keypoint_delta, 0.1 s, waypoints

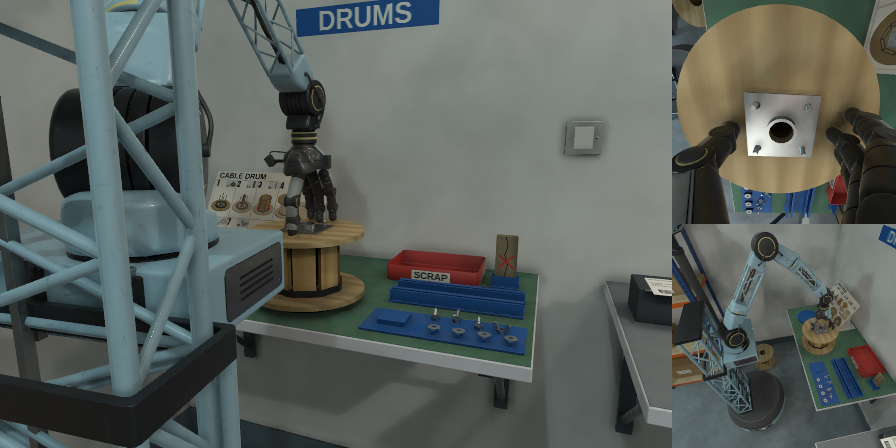R -72 217 1149, 1 100 2, 39 -2 92, 116, tips 0 -72 179, 30 85 178, 0 68 181, -30 85 178. Base. Camera 1231, 0 20 98, 100 1 0

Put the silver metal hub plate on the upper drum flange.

R500501499484501469513500534t500481497i500537481m500522498r500536483 B500500500
